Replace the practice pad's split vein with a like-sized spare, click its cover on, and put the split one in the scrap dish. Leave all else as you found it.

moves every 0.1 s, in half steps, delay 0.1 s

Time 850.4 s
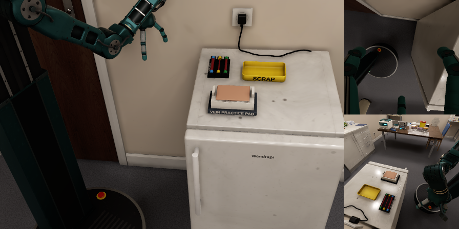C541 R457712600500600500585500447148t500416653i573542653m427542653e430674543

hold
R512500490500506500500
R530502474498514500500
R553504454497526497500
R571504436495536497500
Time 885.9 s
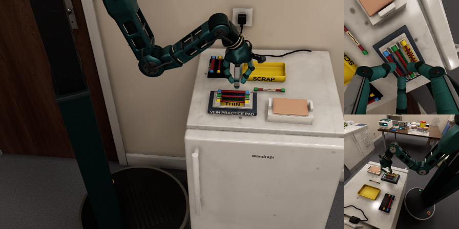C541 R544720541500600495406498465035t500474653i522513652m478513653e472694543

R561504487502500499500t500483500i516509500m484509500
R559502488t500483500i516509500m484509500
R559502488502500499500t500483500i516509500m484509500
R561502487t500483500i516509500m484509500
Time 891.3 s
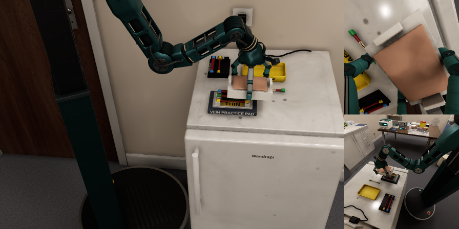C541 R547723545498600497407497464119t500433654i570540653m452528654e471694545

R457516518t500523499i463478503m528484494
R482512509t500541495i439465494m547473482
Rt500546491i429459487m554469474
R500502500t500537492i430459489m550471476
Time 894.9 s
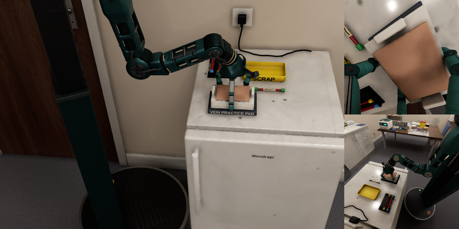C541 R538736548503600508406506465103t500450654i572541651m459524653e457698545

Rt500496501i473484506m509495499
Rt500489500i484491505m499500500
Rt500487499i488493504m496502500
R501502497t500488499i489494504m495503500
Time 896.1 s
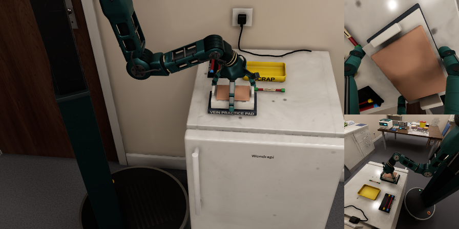C541 R538735547503600509406506465148t500415653i574543652m427542653e457698545

R500450500
R500452500
R502464499
R500478500
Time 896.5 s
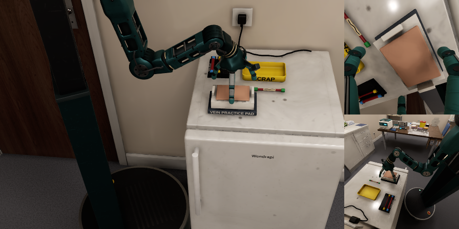C541 R538725547503600509406506465148t500415652i573542652m427542653e461697544

R500490500
R499498498
hold
hold
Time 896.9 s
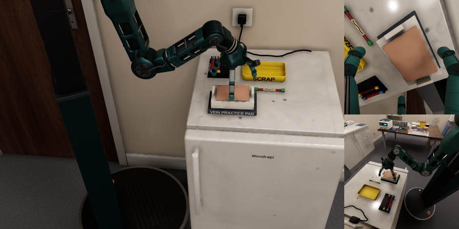C541 R538723547503600509406506465148t500415652i573542652m427542653e461697544

R502502499498500501500t500506500i495497500m505497499
R501504497t500512500i490494500m510494499
R500504496496500502500t500511500i490494500m509495499
R500504496496500500500t500509500i490494500m509495500
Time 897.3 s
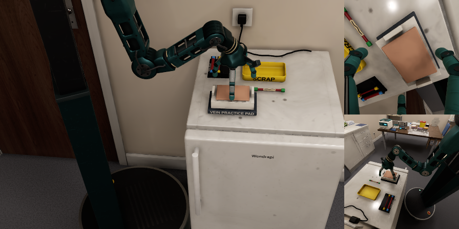C541 R538724546502600508406505465134t500425653i565538653m435538653e462697544

R498502496496500500500t500506500i490494500m511494500
R498502496t500505500i490494500m511494500
R500504496496500502500t500505500i490494500m510494500
R500504496t500507500i490494500m510494500
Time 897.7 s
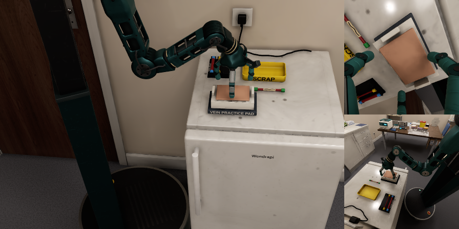C541 R538724545502600505406503465109t500433653i553531653m447531652e462697544

R500502496498498501500t500508500i490494500m511494500
R500504496496498502500t500509500i490494500m510494500
R500504496t500509500i496498500m504497500
R498504496496500502500t500509500i496498500m504498500
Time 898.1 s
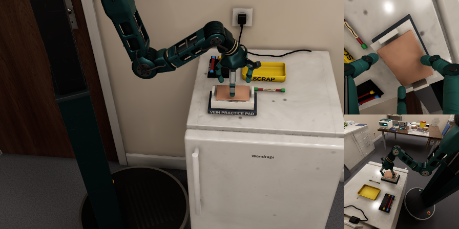C541 R538725544501600502407501464084t500443653i541524653m459524652e462697544

R500504496496500500500t500508500
R500504496t500503499i494496499m506497499
R499510498498500501500t500519496i475486492m525486492
R500518500t500504500i501500500m499500500
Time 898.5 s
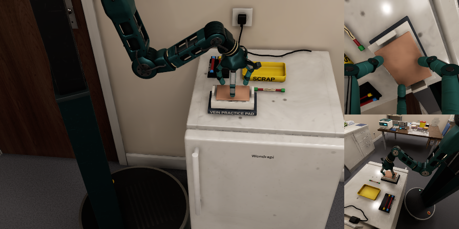C541 R538726543500600500407500464070t500452652i536521652m464521652e462697544

R500522500
R500522500
R498528501t500495501i508505502m492505502
R498534501t500494501i509505502m491505502
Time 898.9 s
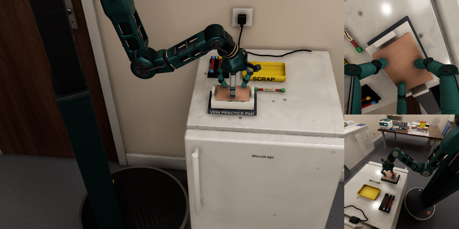C541 R538728543501600500407501464059t500460652i532518651m468518650e461697545

R498534501i510506502m489506503
R498530501t500493502i511507503m488507504
R498516501t500492502i513507503m487508504
R498500501i514508503m485509504
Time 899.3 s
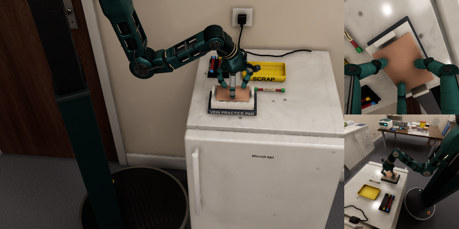C541 R538728543502600500407501464060t500459652i533519651m468518650e461697545

R498478501t500493501i513507502m485509503
R498460501t500499499
R498454501t500503499i497498499m501499499
R498462501t500504499i493496499m507496499
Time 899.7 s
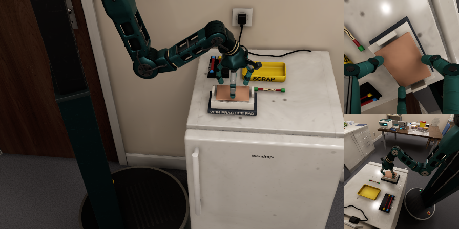C541 R538723543500600500407500464087t500452653i546527653m453527654e464696544

R500480500m507496499
Ri496498500m505497499
R502500499
hold
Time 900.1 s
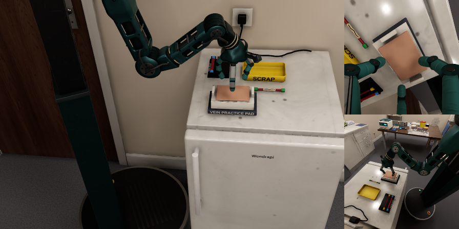C541 R538719543500600500407500464074t500455652i539523652m461523652e465696544

R503500501t500502500i498499500m502499500
R522500511t500508500i493496500m507496500
R545502522t500512500i490494500m510494500
R570504531500498500500t500512500i489494500m510494500
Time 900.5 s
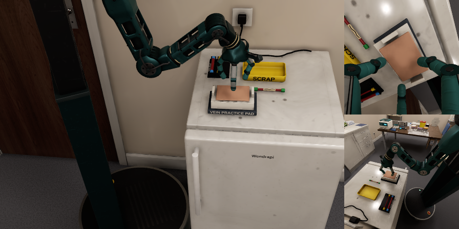C541 R541719545500600500407500464063t500460652i535520653m465520652e469695544

R586506541t500512500i489494500m510494500
R595504545t500511500i489494500m510494500
R595506545501498497500t500502499i497498499m503498499
R590514543t500504499i494497498m505497498
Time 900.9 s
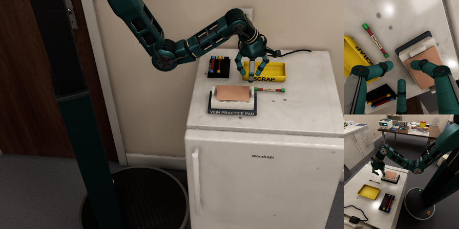C541 R560720553499600500407499463034t500476652i522513653m477513652e485688547

R580524537t500503500i497498500m503498500
R553532524t500502500i497498499m503499500
R523536510t500502499i496498499m503498499
R505524502t500499501i501500501m499501501
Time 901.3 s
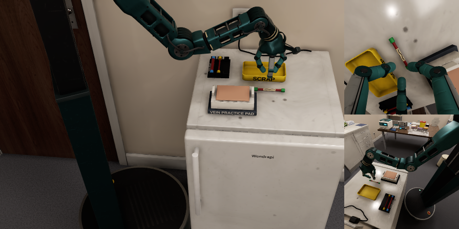C541 R574726560500600500407500463028t500478652i518511651m480511652e493682550

R498508501500498500500t500502500i498499500m502499500
Ri497499499m503498499
R500500500t500500501i499500500m501500500
R502504499t500501501i500500501m500500501
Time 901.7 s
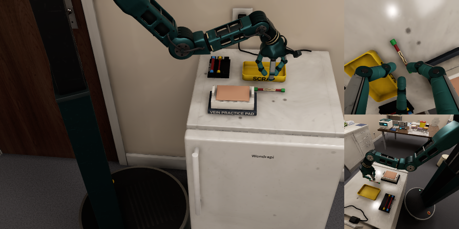C541 R574728560500600500408500462023t500479652i516509651m483510651e493682550

R500520500501502497500t500501500i500500501m500500501
R500536500t500504499i496498499m504498499
R498550501500502500500t500501500i501500500m500500501
R500552500500502500500t500503499i497498499m503498499
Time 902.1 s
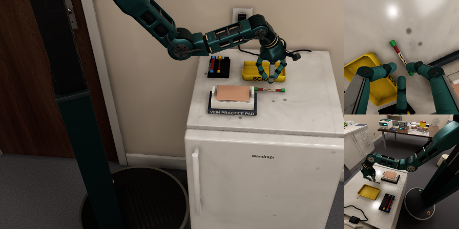C541 R574733560501600500407501463020t500481652i515509652m484509652e492683550

R500544500500502500500t500500501i501500501m500500501
R500530500t500502499i497499499m503498498
R500522500t500499500i501501500m499500500
R500518500i501501501
